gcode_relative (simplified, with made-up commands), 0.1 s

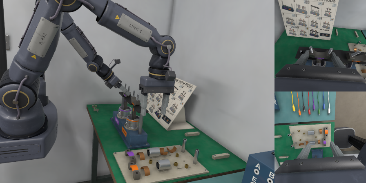R 481 -331 244, 0 0 -100, -100 0 0, 68. L 527 82 198, 77 -1 -64, -2 -100 0, 74. Base. Camera 152 -910 484, 39 88 -25, 92 -38 10

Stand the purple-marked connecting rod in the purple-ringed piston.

T2 G91 G1 X0.0 Y0.0 Z0.0 A0.0 B0.0 C0.0 S63.9
